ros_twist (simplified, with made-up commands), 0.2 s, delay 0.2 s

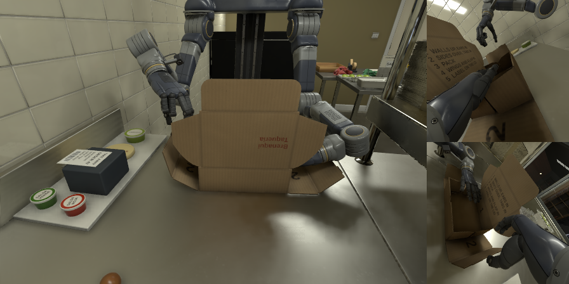R 563 -164 169, 15 5 -99, 55 82 13, 63, tips 14 8 124, 23 85 125, 6 86 125, -10 40 66, -21 39 59. L 532 115 10, 1 -52 -85, -27 82 -50, 28, tips 56 -104 75, 27 -141 101, 4 -153 102, -17 -145 98, -40 -122 85. Base. Camera 1102 37 404, -87 -16 -46, -18 98 0

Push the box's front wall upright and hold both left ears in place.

right_twist: {linear: {x: 0.011, y: -0.116, z: -0.072}, angular: {x: 0.26, y: 0.23, z: -1.40}}
right_gripper: {position: 0.063}
right_thumb: {thumb_x: 0.000, thumb_y: 0.000, thumb_z: 0.000}
right_index: {index_x: 0.000, index_y: 0.000, index_z: 0.000}
right_middle: {middle_x: 0.000, middle_y: 0.000, middle_z: 0.000}
right_ring: {ring_x: 0.000, ring_y: 0.000, ring_z: 0.000}
right_little: {little_x: 0.000, little_y: 0.000, little_z: 0.000}
left_twist: {linear: {x: 0.000, y: 0.000, z: 0.000}, angular: {x: 0.00, y: 0.00, z: 0.00}}
left_gripper: {position: 0.029}
left_thumb: {thumb_x: 0.000, thumb_y: 0.000, thumb_z: 0.000}
left_index: {index_x: 0.000, index_y: 0.000, index_z: 0.000}
left_middle: {middle_x: 0.000, middle_y: 0.000, middle_z: 0.000}
left_ring: {ring_x: 0.000, ring_y: 0.000, ring_z: 0.000}
left_little: {little_x: 0.000, little_y: 0.000, little_z: 0.000}
cmd_vel: {linear: {x: 0.000, y: 0.000}, angular: {z: 0.00}}
